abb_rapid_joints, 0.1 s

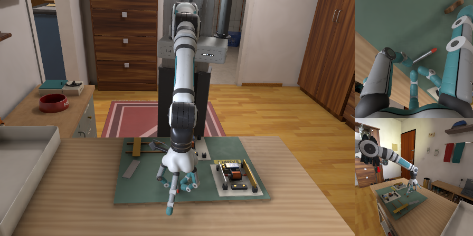R joints -9 82 36 0 61 -96, 789 129 25, -2 -1 -100, -26 97 0, 18, tips 0 -17 132, 110 -36 132, 10 14 133, -9 14 133, -112 -36 130. Torso joints 749. Base. Camera 1459 221 618, -88 -14 -46, -18 98 4
MoveAbsJ [-9.2,82.3,36.4,0.4,61.4,-96.2], vmax, fine, tool0;
g_MoveTo 18.0;
Set_thumb [0.0,-17.2,132.4];
Set_index [109.5,-35.6,132.3];
Set_middle [10.2,13.9,132.8];
Set_ring [-9.4,13.7,132.8];
Set_little [-111.6,-36.2,130.4];
Set_torso [749.1];
Set_base [0.0,0.0,0.0];

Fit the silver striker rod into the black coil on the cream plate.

MoveAbsJ [-9.2,81.5,36.8,0.4,61.8,-96.2], vmax, fine, tool0;
g_MoveTo 18.3;
Set_thumb [0.0,-17.1,132.4];
Set_index [113.2,-36.7,128.5];
Set_middle [10.2,13.7,132.8];
Set_ring [-9.5,14.0,133.0];
Set_little [-113.7,-36.9,128.3];
Set_torso [741.7];
